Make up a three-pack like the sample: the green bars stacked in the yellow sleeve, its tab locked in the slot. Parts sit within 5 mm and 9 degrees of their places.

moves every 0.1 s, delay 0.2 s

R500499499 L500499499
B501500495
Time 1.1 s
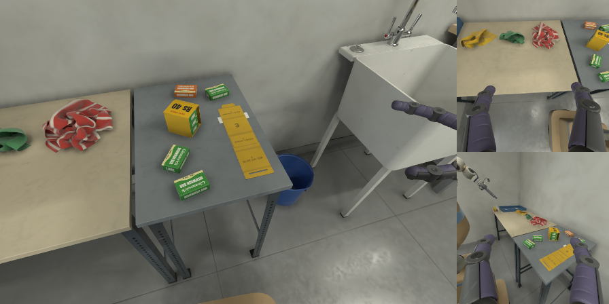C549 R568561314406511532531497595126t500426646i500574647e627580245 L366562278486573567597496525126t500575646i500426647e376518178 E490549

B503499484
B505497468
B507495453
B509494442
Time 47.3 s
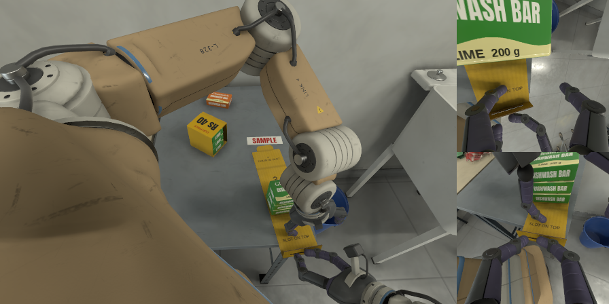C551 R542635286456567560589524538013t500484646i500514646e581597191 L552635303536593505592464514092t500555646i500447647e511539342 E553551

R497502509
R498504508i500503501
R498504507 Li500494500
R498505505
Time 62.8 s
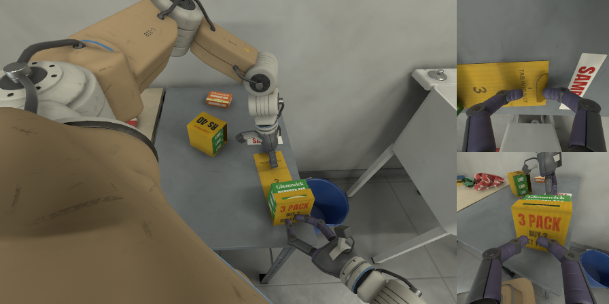C551 R539633305453541578588515544013t500484646i500514647e572601194 L532642361520598504485499599029t500523630i500477631e473542362 E553551

Ri500502501 L500500498498500499500
L499496500504500500500t500500501
L499494501507500501500
L498493504t500501501
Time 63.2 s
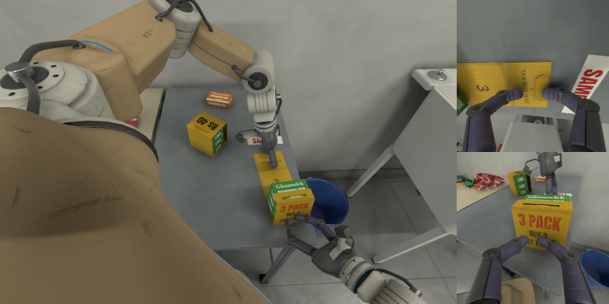C551 R539633305454541578588515544013t500484646i500514647e572601194 L532643360522597496485507599028t500521629i500477631e471543362 E553551

L498493506500500500500t500502501
R500499499 L498494509494500499500
Ri500503501 L498495510488500499500
L498496510484500498500t500501500
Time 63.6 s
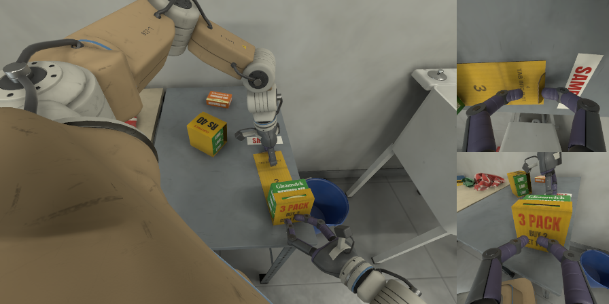C551 R539633305453541578588515544013t500484646i500514647e572601194 L531641362521598501485502599028t500522630i500477631e471542363 E553551

L499497508484500497500
L499498504490500498500
hold
Ri500503500 L500498499
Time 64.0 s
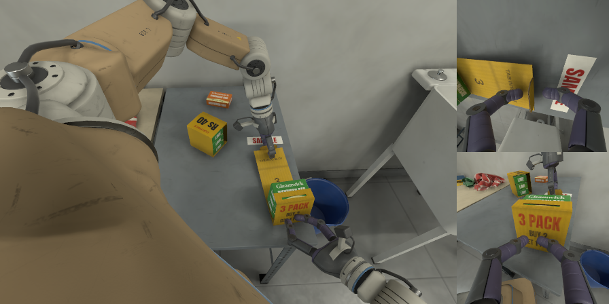C551 R539633305453541578588515545013t500484646i500514647e572601194 L531640366524595481486522596029t500523630i500477631e470543363 E553551

hold
hold
hold
hold
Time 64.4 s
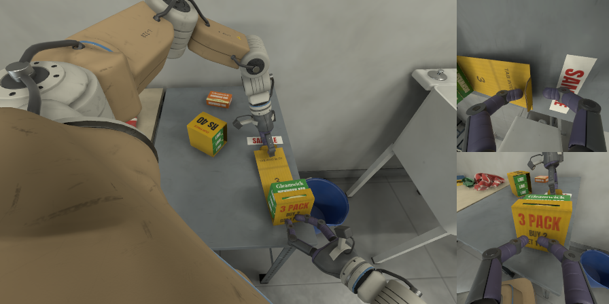C551 R539633305453541578588515544014t500484646i500515646e572601194 L531640366524595478486526596030t500523630i500477631e470543362 E553551

hold
hold
Ri500501501 L500498499
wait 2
Ri500501501
L500499496498500500500
L501502492495500499500
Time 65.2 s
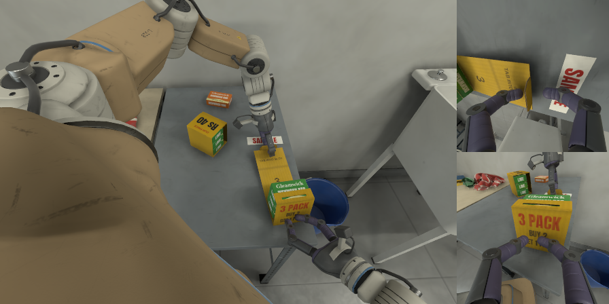C551 R539633305453541578588515544014t500484646i500515647e572601194 L531640367524595478486526596030t500523630i500477631e471543362 E553551

L502504489495500499500
L501503487497500499500
R499496499 L501499486
R499492499 L501494488
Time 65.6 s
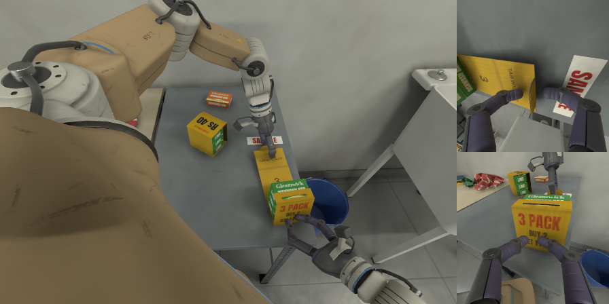C551 R539633305453541578588515544014t500484646i500515647e572601194 L532641364525593474486530594030t500523630i500477631e471545362 E553551

R499489498 L502488489503500501500
R499487498i500501500 L502480489507500501500
R499488499i500501500 L501473488510500502500
R499488500i500500499 L501467487511500502500
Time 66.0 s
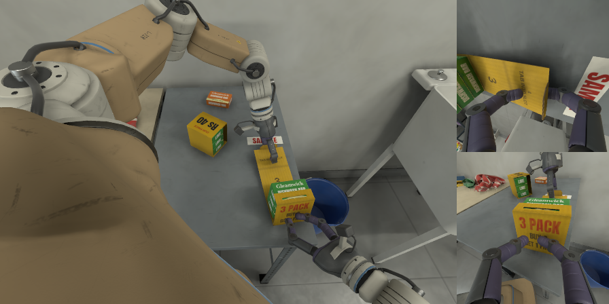C551 R539631305453541578588515544014t500484646i500515647e573601194 L532639359525593474486530594030t500524630i500477631e470544362 E553551

R499489501i500499500 L502465483510500502500e502478500
R499491502 L503463478509500501500e505476498
R499494502e501498504 L504464472507500501500
L505467467505500502500
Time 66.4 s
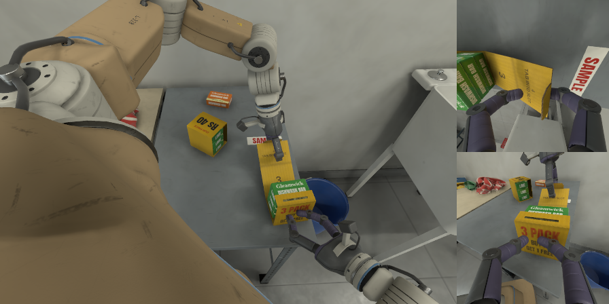C551 R539626305454541578588515544014t500484646i500515646e574601195 L533627355523597488485515598030t500524630i500477631e468536363 E553551

R500497499 L506472464504500501500
Ri500501500 L505476461503500501500t500500499
L505480461503500501500
L505485463503500501500
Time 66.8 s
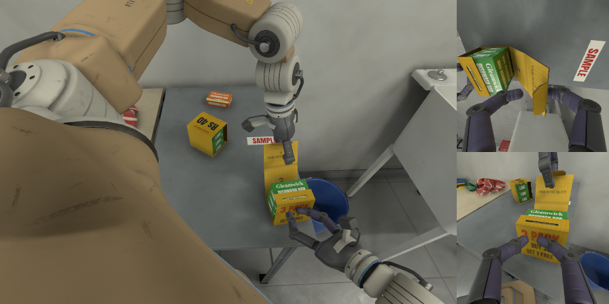C551 R538625306453541578588515545013t500484646i500514647e574600196 L535614342522598497485506599030t500524630i500477631e473527362 E553551

L505490464502500501500t500499500
L505495466502501501500
L505499468
L504502470500500500500
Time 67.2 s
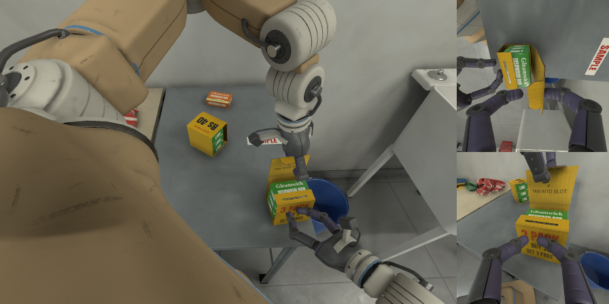C551 R538625306453541578588515545013t500484646i500514647e574600196 L537608327521598502485501599030t500524630i500477631e484521357 E553551

Ri500502500 L503507474499500500500
L502512478498500500500
R500500498i500502501 L502514484497500500500
R500501495i500502501 L501514489497500499500
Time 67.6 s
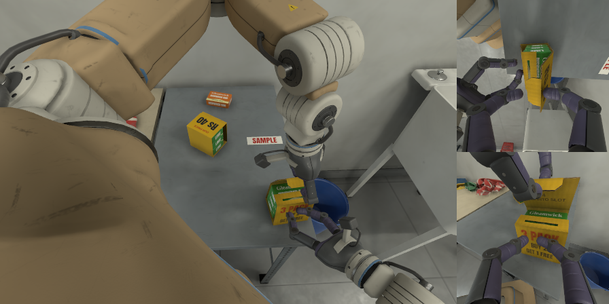C551 R538625306453541578588515545013t500484646i500514646e574600196 L539609315521598503485500599030t500524630i500477631e495521352 E553551

R500502492 L500510493497500499500
R500502490
R501502489
R501502490
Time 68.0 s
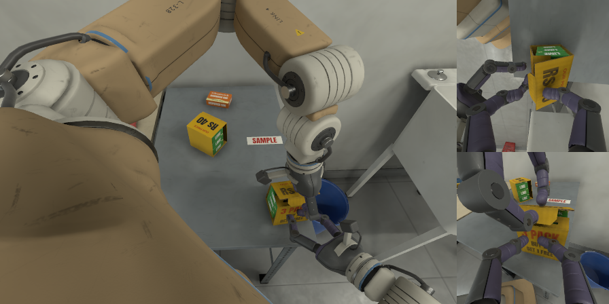C551 R539626304453541578588515544014t500484646i500515647e573601194 L539615310521598499485504599029t500523630i500477631e498526351 E553551

R500502493
R500501496i500499500
hold
hold
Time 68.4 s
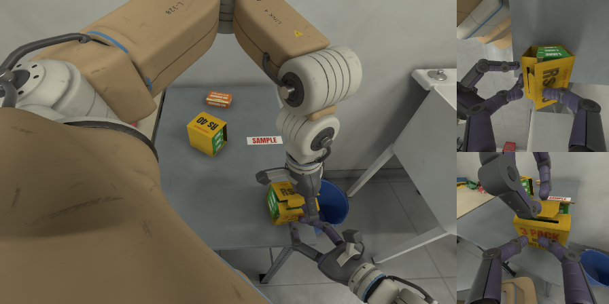C551 R539627301453541578588515544014t500484646i500515647e574601191 L539615310521598498485505599029t500523630i500477631e497527352 E553551

Lt500501500
R499499499500501500500 L500500499
L500501499
L499501499
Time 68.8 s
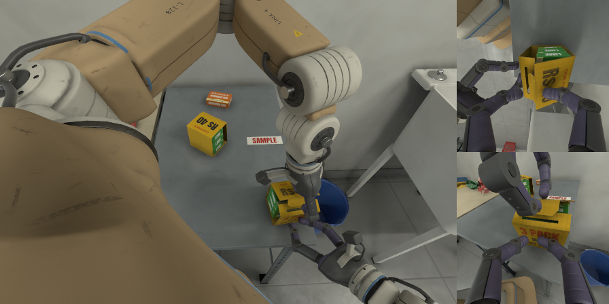C551 R539627300454541578588515544013t500484646i500515647e574601190 L539615310521598498485505599029t500523630i500477631e497527352 E553551

L499501498500501500500t500500501
R500498500 L499502498
R499498501 L499502498
R499498502 L500502499
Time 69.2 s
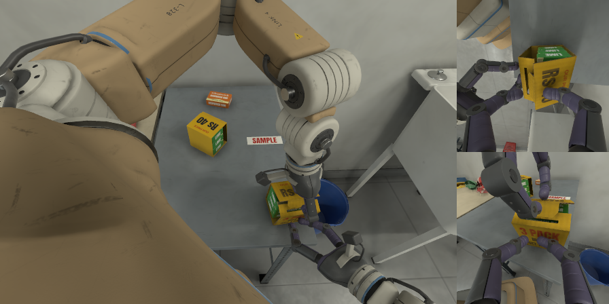C551 R539627300454541579589515544013t500484646i500514647e573602190 L539616310521598498486505599030t500524630i500477631e497527352 E553551

R499498501 L500501499t500501501
R499498501i500501500 L499501499
R499498501 L499501499
R499498502 L499502500
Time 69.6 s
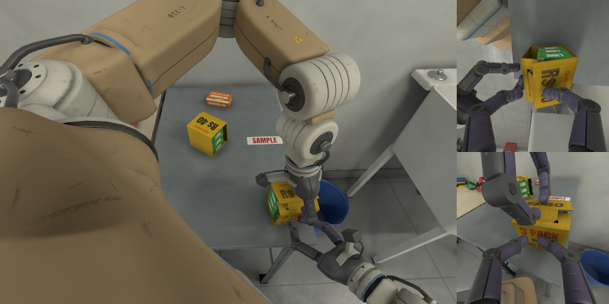C551 R539627301454541579589515544013t500484646i500514647e573602191 L540617310521598498486505599029t500523630i500477631e498528352 E553551

R499498503 L500502500
R499498503 L499502501
R499498502 L499502501
R499498501i500502501 L499502500
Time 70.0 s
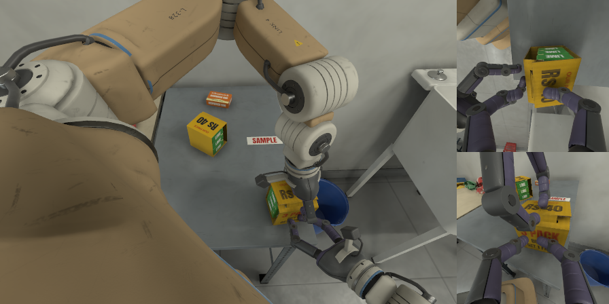C551 R539627303454541579589515544013t500484646i500514646e573601192 L540618310521598498486505599030t500524630i500477631e498529352 E553551

L499502500
L499502500
L499502500
L499503499
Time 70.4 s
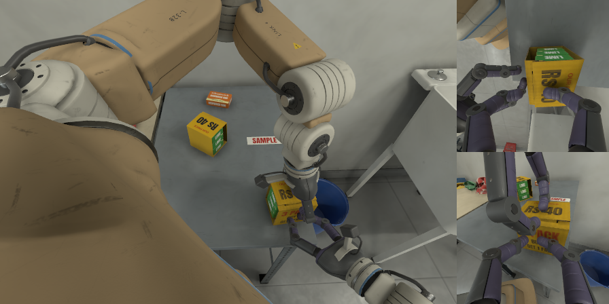C551 R539626303454541579589515544013t500484646i500515647e573601193 L539620311521598498486505599030t500524630i500477631e497530352 E553551

L499503499t500501501
L499503498t500501501
Ri500502500
Lt500502502
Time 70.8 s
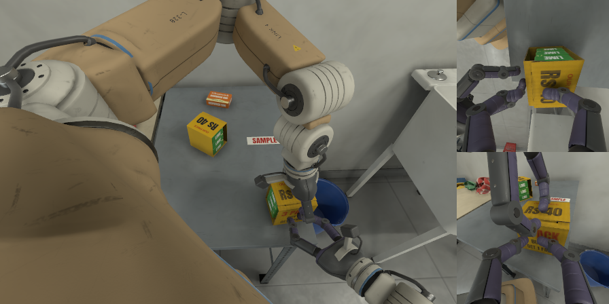C551 R539626303454541579589515544013t500484646i500514647e573601193 L539620311521598498486505599029t500523629i500477631e497531352 E553551

hold
Ri500502501 L499501499t500502503
R500497495t500489500i500515501 L499497499t500514504i500489502
R501495488i500517500 L499488499t500517505
R503493482i500512500 L497481501t500518505i500490502
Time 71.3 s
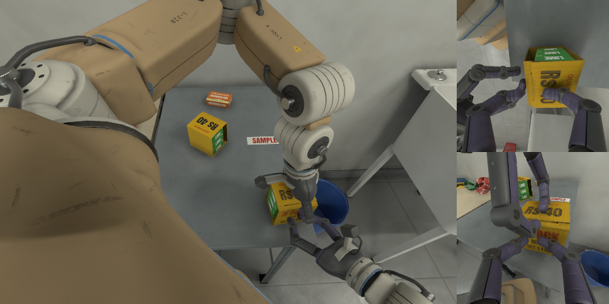C551 R539626303454541579589515544013t500484646i500515646e573601193 L540620311521598498486505599029t500523629i500477631e498531352 E553551

R507491479i500503500 L493476504t500506502e488481505
R511489479i500498500 L487476507t500498499
R516488480 L482478511t500494498
R520487481 L479479514
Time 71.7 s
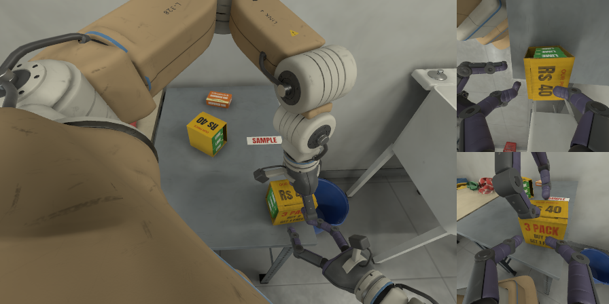C551 R541624297454541579589515543038t500474646i500529647e575601187 L538614312521598498486505599057t500541634i500467633e495526353 E553551

R522486482 L478480516
R520488484 L480482514
R517489487 L483484511
R511492491 L489489507
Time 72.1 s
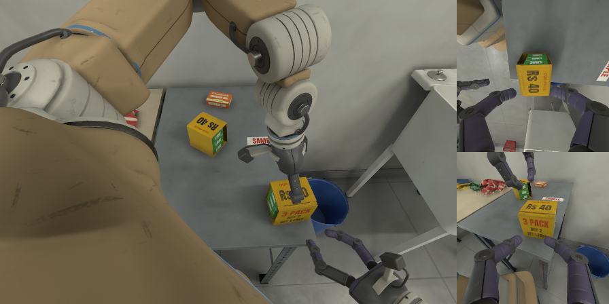C551 R549619289454541579589515543036t500474646i500527647e580599179 L530606318522598498486505599052t500535632i500466633e483520357 E553551

hold
hold
R500499499
hold
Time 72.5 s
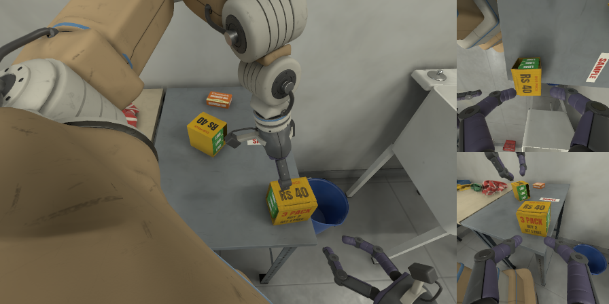C551 R554617285454541579589515544036t500474646i500527647e584596176 L525601321521598498486505599052t500535632i500466633e476518359 E553551

hold
hold
hold
hold
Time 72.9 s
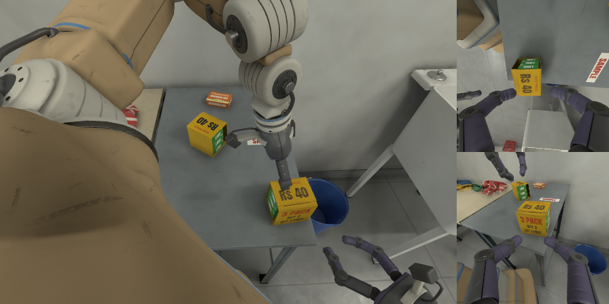C551 R554617285454541579589515544036t500474646i500527647e584596176 L525601321521598498486505599052t500535632i500466633e476518359 E553551

hold
hold
hold
hold
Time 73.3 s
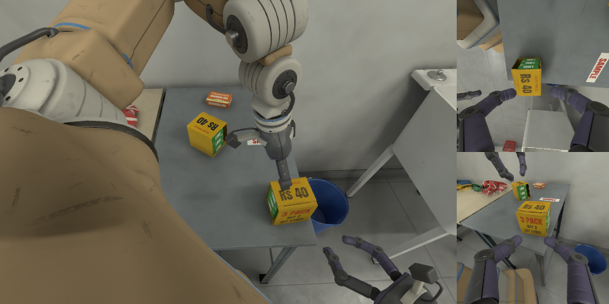C551 R554617285454541579589515544036t500474646i500527647e584596176 L525601321521598498486505599052t500535632i500466633e476518359 E553551

done
